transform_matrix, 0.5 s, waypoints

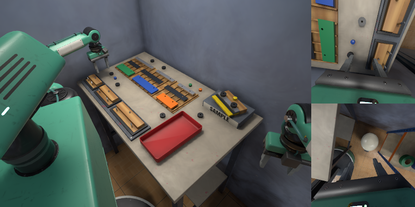R 604 -151 120, 0 -1 -100, 70 -71 1, 61. L 242 751 81, -1 0 -100, -97 -26 1, 60. Base. Camera 216 -269 652, 23 69 -68, 92 -39 -9
right matrix: 0.715 0.699 0.000 0.604 0.699 -0.715 -0.008 -0.151 -0.006 0.006 -1.000 0.120; gripper: 0.061
left matrix: 0.258 -0.966 -0.007 0.242 -0.966 -0.258 0.002 0.751 -0.004 0.006 -1.000 0.081; gripper: 0.060
base: 0.000 0.000 0.000

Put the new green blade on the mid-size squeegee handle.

right matrix: 0.715 0.699 -0.001 0.605 0.699 -0.715 -0.008 -0.150 -0.006 0.005 -1.000 0.120
left matrix: 0.259 -0.966 0.001 0.378 -0.966 -0.259 0.002 0.773 -0.002 -0.001 -1.000 0.069
